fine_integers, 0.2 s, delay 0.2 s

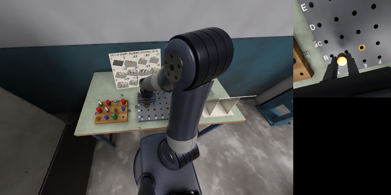R 365 117 89, 0 1 -100, 0 -100 -1, 24. Base. Head -5 55. Camera 12 148 695, 57 -5 -82, -8 -100 0
36509,11747,8905,-31363,6,-19,2372,0,0,0,-845,9597

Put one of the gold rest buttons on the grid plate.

39064,2045,8748,-31430,3,-63,0,3,-10,-6,-847,9596
